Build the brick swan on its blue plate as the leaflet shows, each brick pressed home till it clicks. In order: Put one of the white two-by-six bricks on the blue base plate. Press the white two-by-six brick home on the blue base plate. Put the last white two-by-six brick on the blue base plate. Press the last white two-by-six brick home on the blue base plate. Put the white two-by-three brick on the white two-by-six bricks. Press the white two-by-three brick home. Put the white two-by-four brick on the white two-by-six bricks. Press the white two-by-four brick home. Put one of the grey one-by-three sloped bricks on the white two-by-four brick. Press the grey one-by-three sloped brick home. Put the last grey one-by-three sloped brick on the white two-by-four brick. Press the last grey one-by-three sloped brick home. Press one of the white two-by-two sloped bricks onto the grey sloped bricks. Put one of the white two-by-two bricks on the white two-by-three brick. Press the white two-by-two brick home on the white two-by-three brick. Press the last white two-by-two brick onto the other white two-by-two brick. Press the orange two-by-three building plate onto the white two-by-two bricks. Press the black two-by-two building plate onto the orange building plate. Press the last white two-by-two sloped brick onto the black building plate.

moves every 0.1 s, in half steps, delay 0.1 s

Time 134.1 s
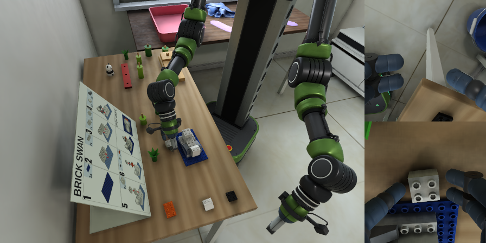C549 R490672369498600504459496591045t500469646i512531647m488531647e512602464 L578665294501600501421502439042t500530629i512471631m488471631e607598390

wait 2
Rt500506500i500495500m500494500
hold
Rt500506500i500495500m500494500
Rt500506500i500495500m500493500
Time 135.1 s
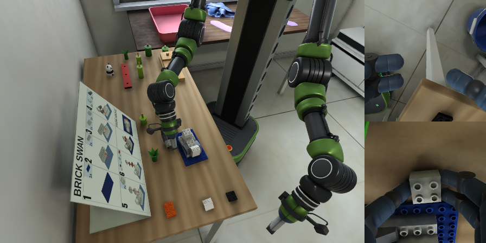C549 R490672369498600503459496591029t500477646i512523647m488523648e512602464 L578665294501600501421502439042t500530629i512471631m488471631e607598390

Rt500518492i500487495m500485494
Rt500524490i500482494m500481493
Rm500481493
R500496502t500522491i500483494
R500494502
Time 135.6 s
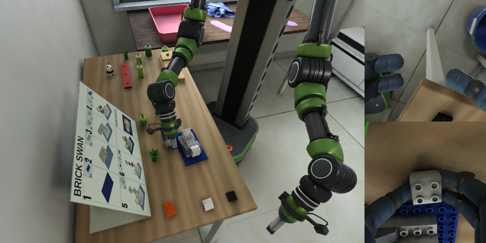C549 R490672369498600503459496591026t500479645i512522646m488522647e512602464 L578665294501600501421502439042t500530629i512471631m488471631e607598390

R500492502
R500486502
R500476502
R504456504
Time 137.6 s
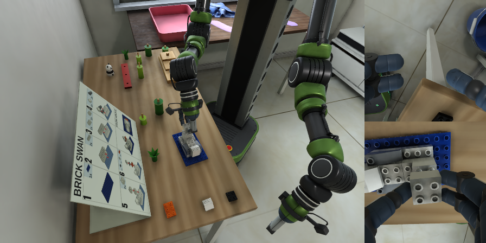C549 R508653375497600505462495592026t500479645i512522646m488522647e521608473 L578665294501600501421502439042t500530629i512471631m488471631e607598390

R500514504502500500500
R500512504
R500510502
R500510502502500500500
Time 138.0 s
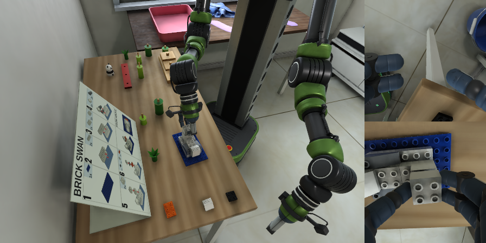C549 R508655375497600506462494592026t500479645i512522646m488522647e521608472 L578665294501600501421502439042t500530629i512471631m488471631e607598390

R500512504504500500500
R501514506506500503500
R501518506506500503500t500520492i500482494m500480493
R501520508506500501500
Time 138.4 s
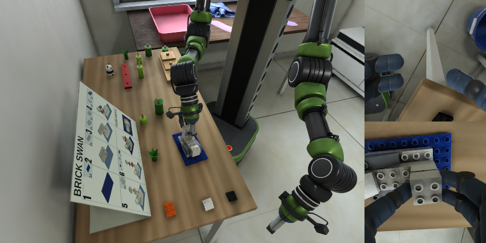C549 R508656375496600508462491592026t500479645i512522646m488522647e521608471 L578665295501600501421502439042t500530629i512471631m488471631e607598389

hold
R501516508504500500500
hold
hold
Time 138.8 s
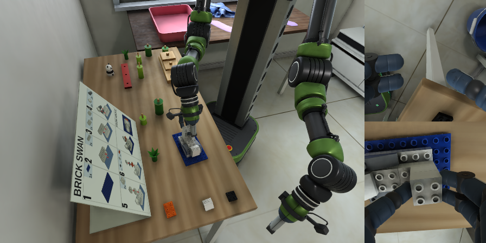C549 R508657375496599509462490592025t500480644i512522646m488522647e521607470 L578665295501600501421502439042t500530629i512471631m488471631e607598389

hold
R499508506500500498500t500510497i500491497m500490497 L500492502500508500500t500504501i500497501m500497501
R500500504t500499500i500499500m500499500 L500482502498520502500
R500498504t500498500i500501500m500501500 L500468504496542504500m500497500
R500494504t500497500i500502500m500502500 L500456504491566505500
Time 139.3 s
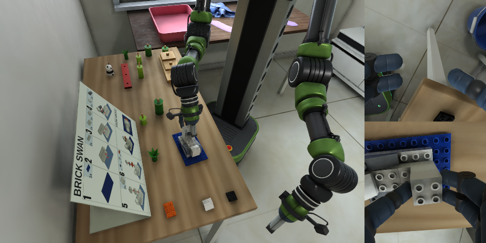C549 R508657375496600509462490592027t500479644i512523646m488523647e521607471 L578664295501600501418501442046t500532630i512469631m488469631e607598389

R500484502t500497500i500504500m500504500 L500446502489590505500
R500468504498500500500t500494501i500506500m500507500 L502440500485608506500
R493442509t500494501i500504500m500505500 L500442496481620506500
R478424520496500500500 L499444492477624505500
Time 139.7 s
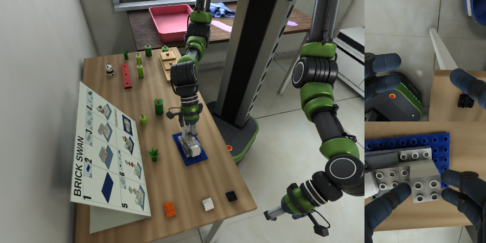C549 R508654375497600509462491592037t500474645i512528647m488528647e521607471 L578655294497600494400496494048t500534630i512468631m488468631e609593384

R445426544492500497500 L495450487473624503500
R412444568489500495500m500500499 L494454483470624501500
R398468581489500495500 L494460481468624500500
R403486577491500495500 L492462479466624498500
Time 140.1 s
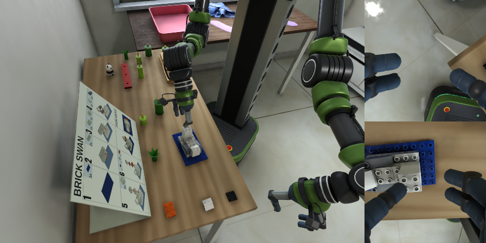C549 R499643382498600504462496592042t500470645i512529647m488529647e517610477 L577647291487598483421500562048t500534630i512468631m488468631e608583374

R427496560494500497500 L494466479464622496500
R451498541 L495468477463622492500
R475498521 L494470479463622488500
R489498511 L494466481463622486500
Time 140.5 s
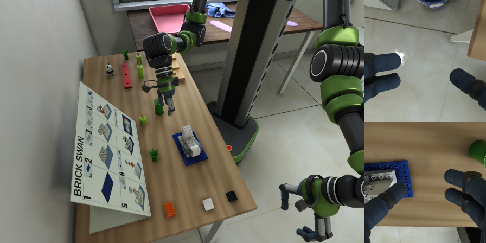C549 R487641391500600500462500593042t500470645i512529647m488529646e514612483 L576642286475594476481519596048t500534630i512468631m488468631e605572367

L495464491470622482500
L500462500476624477500
L500470514485624472500
L503484525491624469500
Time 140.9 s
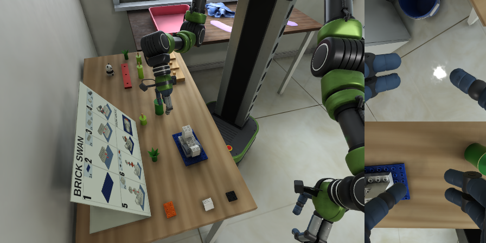C549 R486641392500600501462499593042t500470645i512529647m488529646e514612483 L576637284469593480550534580048t500534630i512468631m488468631e600568366

L506506539496624467500
L508524549496624467500
L510538557495624469500
L510546555493624471500
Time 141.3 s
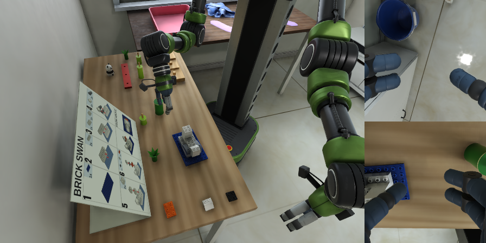C549 R486642392500600501462499593042t500470645i512529647m488529646e514612483 L577638290478597497595522524048t500534630i512468631m488468631e595578373

L508554549491624473500
L507562541491622477500
L505564529490610481500
L502562518492596485500
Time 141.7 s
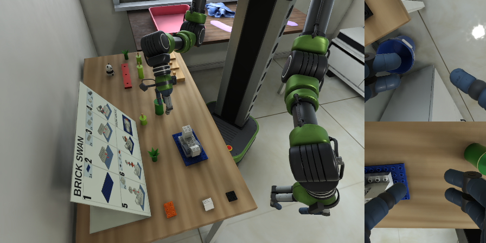C549 R486641392500600501462499593042t500470645i512529647m488529646e514612483 L578648298493600503588508454048t500534630i512468631m488468631e596594388

L501550510493570491500
L501538506494548495500
L500520504496524498500
hold
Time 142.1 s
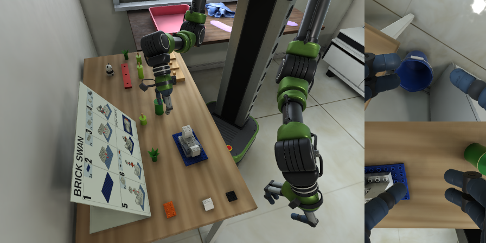C549 R486641392500600501462499593042t500470645i512529647m488529646e514612483 L579656299500600501563501422048t500534630i512468631m488468631e598600394

L500500502498504500500
hold
hold
hold
